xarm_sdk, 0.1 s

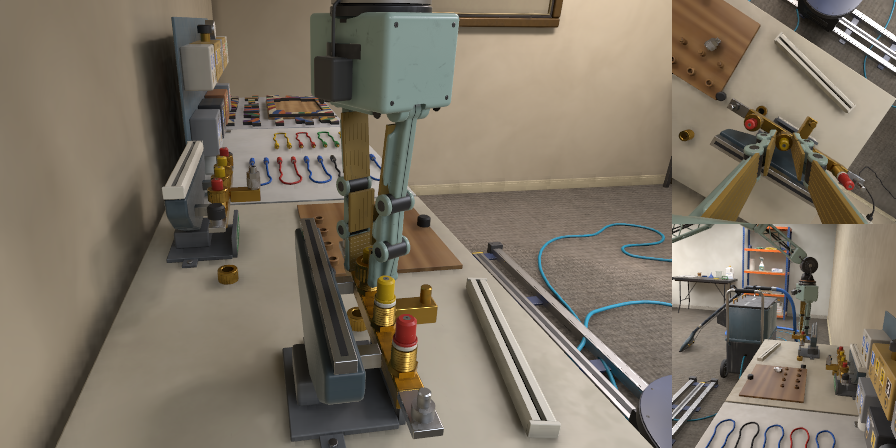R 1006 208 146, 0 0 -100, -41 91 0, 30. Base. Camera 1117 659 379, -15 -91 -39, -99 16 1
arm.set_servo_cartesian([1005.6, 207.7, 146.4, -179.9, -0.2, -155.6])
arm.set_gripper_position(144)
base.move(0.0, 0.0, 0.0)

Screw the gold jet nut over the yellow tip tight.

arm.set_servo_cartesian([1005.6, 208.6, 146.4, -179.9, -0.2, -155.2])
arm.set_gripper_position(194)
base.move(0.0, -0.2, 0.0)
